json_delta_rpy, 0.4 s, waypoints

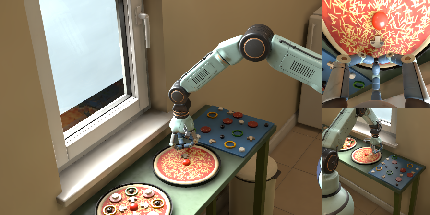R 587 67 36, 0 -1 -100, 99 16 0, 12, tips 0 -14 132, 13 6 132, -13 7 133. Base. Camera -81 1436 1097, 42 -76 -50, -89 -46 -5

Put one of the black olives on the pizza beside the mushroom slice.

{"arm": {"position": {"x": -0.1, "y": 0.5, "z": -17.4}, "rotation": {"roll": 0.2, "pitch": -0.6, "yaw": 0.0}, "grip": 0.00, "thumb": {"thumb_x": 0.0, "thumb_y": 2.9, "thumb_z": -1.8}, "index": {"index_x": -4.9, "index_y": -2.6, "index_z": -2.8}, "middle": {"middle_x": 5.4, "middle_y": -2.5, "middle_z": -3.0}}, "base": {"forward": 0.0, "left": -0.2, "turn_left": 0.0}}
